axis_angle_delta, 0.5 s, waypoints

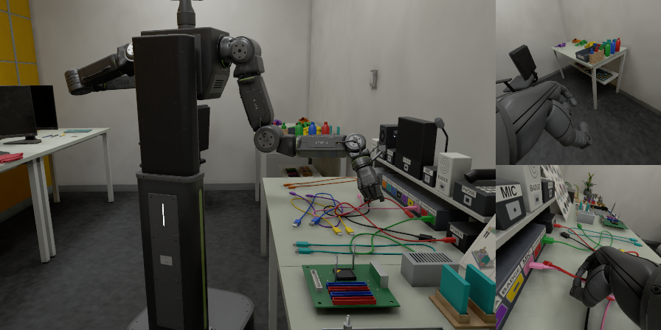R -20 -689 40, 1 -47 -88, -100 -1 0, 0, tips 15 33 90, 16 45 92, 6 37 54, -8 33 49, -18 34 44. L 424 300 262, 4 -50 -87, -100 -9 1, 20, tips 14 -17 91, 14 -62 91, 5 -36 62, -8 -34 55, -18 -33 50. Base. Camera -1170 -661 404, 92 33 -22, 33 -94 -1

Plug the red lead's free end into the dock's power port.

right position: 0.7 2.2 1.6; rotation: -0.38 -0.01 0.93 10.2; gripper: 0.1; thumb: 0.3 1.8 -1.2; index: 0.4 -1.8 -1.3; middle: 0.0 0.0 -0.1; ring: 0.0 0.1 -0.1; little: 0.0 0.0 -0.1
left position: 0.0 0.1 0.0; rotation: -0.72 -0.69 -0.10 0.1
base: 0.0 0.0 0.0
